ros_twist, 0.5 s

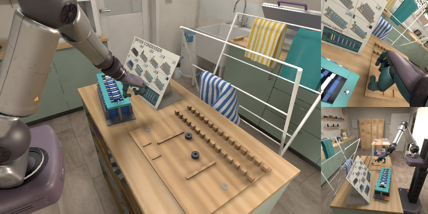R 485 240 150, 1 2 -100, 100 -10 1, 20, tips 16 22 106, 17 70 107, 6 44 74, -10 40 66, -21 39 60. Base. Camera 257 -480 639, 35 72 -59, 90 -44 0

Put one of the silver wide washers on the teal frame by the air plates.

twist: {linear: {x: 0.029, y: -0.110, z: -0.184}, angular: {x: -0.03, y: 0.01, z: -0.01}}
gripper: {position: 0.021}
thumb: {thumb_x: 0.001, thumb_y: 0.000, thumb_z: 0.002}
index: {index_x: 0.000, index_y: 0.003, index_z: 0.002}
middle: {middle_x: -0.001, middle_y: 0.000, middle_z: 0.002}
ring: {ring_x: 0.000, ring_y: 0.000, ring_z: 0.000}
little: {little_x: 0.000, little_y: 0.000, little_z: 0.000}
cmd_vel: {linear: {x: 0.000, y: 0.000}, angular: {z: 0.000}}
